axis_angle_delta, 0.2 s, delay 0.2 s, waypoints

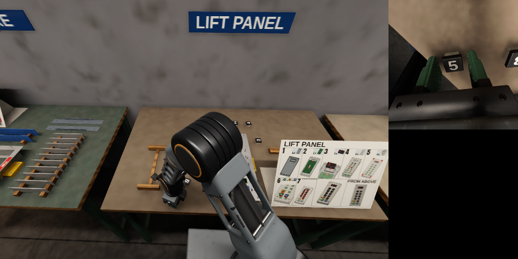R 312 261 27, 0 0 -100, 94 -34 0, 46. Base. Camera 21 170 758, 70 3 -72, 4 -100 0

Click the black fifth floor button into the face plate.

position: 0.0 0.0 0.0; rotation: 0.20 -0.07 -0.98 0.1; gripper: 0.6
base: 0.0 0.0 0.0
